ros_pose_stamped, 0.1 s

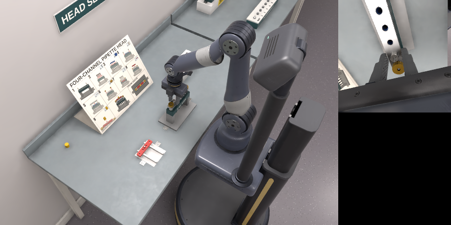R 374 2 144, 0 0 -100, -100 1 0, 28. Base. Camera -111 793 1262, 33 -51 -79, -84 -55 1
pose: {position: {x: 0.3738, y: 0.0020, z: 0.1439}, orientation: {x: 0.703, y: -0.711, z: 0.002, w: 0.001}}
gripper: {position: 0.0283}
base: {forward: 0.0000, left: 0.0000, turn_left: 0.000}

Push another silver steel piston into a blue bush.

pose: {position: {x: 0.3749, y: 0.0016, z: 0.1546}, orientation: {x: 0.703, y: -0.711, z: 0.002, w: 0.001}}
base: {forward: -0.0001, left: 0.0000, turn_left: 0.000}
